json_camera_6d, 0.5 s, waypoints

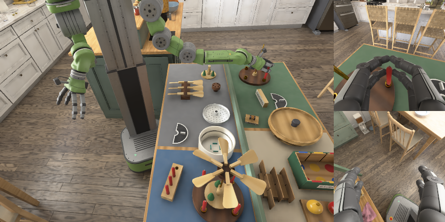R -436 -9 844, -35 90 26, -74 -44 51, 126, tips 18 -74 147, 18 74 147, -18 74 147, -18 -74 147. L 657 -285 1196, 91 13 39, 20 69 -69, 0, tips 18 7 146, 18 -6 146, -18 -13 147, -18 13 147. Base. Camera 839, -8 -70 -71
{"right": {"position": [-0.436, -0.009, 0.844], "rotation": [-0.572, 0.017, -0.820, -0.741, -0.439, 0.508], "gripper": 0.126, "thumb": [0.018, -0.074, 0.147], "index": [0.018, 0.074, 0.147], "middle": [-0.018, 0.074, 0.147], "ring": [-0.018, -0.074, 0.147]}, "left": {"position": [0.657, -0.285, 1.196], "rotation": [0.363, -0.709, -0.604, 0.201, 0.693, -0.692], "gripper": 0.000, "thumb": [0.018, 0.007, 0.146], "index": [0.018, -0.006, 0.146], "middle": [-0.018, -0.013, 0.147], "ring": [-0.018, 0.013, 0.147]}, "base": [0.000, 0.000, 0.000]}

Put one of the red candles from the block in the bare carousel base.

{"right": {"position": [-0.436, -0.010, 0.844], "rotation": [-0.573, 0.018, -0.820, -0.741, -0.439, 0.508], "gripper": 0.126, "thumb": [0.018, -0.074, 0.147], "index": [0.018, 0.074, 0.147], "middle": [-0.018, 0.074, 0.147], "ring": [-0.018, -0.074, 0.147]}, "left": {"position": [0.658, -0.271, 1.210], "rotation": [0.366, -0.709, -0.603, 0.201, 0.693, -0.692], "gripper": 0.001, "thumb": [0.018, 0.005, 0.146], "index": [0.018, -0.003, 0.145], "middle": [-0.018, -0.006, 0.145], "ring": [-0.018, 0.006, 0.145]}, "base": [0.000, 0.000, 0.000]}
